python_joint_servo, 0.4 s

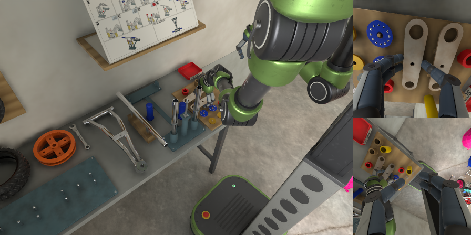R joints 18 -15 133 33 -94 131, 383 -256 263, 0 0 -100, -76 -65 0, 30, tips 0 -24 145, 12 23 147, -12 23 147. L joints -44 13 61 -35 -47 -121, 467 -92 17, 0 0 -100, 100 -7 0, 36, tips 0 27 146, 12 -25 147, -12 -25 147. Torso joints 795. Base. Camera -62 656 960, 44 -46 -77, -69 -72 4
right.servo_j([0.313, -0.259, 2.328, 0.580, -1.635, 2.294])
right.gripper.move(0.030)
right.move_thumb(0.000, -0.024, 0.145)
right.move_index(0.012, 0.023, 0.147)
right.move_middle(-0.012, 0.023, 0.147)
left.servo_j([-0.773, 0.227, 1.063, -0.612, -0.817, -2.115])
left.gripper.move(0.036)
left.move_thumb(0.000, 0.027, 0.146)
left.move_index(0.012, -0.025, 0.147)
left.move_middle(-0.012, -0.025, 0.147)
torso.move(0.795)
base.move(0.000, 0.000, 0.000)

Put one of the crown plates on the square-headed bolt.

left.servo_j([-0.773, 0.214, 1.109, -0.596, -0.844, -2.140])
left.gripper.move(0.018)
left.move_thumb(0.000, 0.012, 0.142)
left.move_index(0.012, -0.017, 0.144)
left.move_middle(-0.012, -0.016, 0.144)
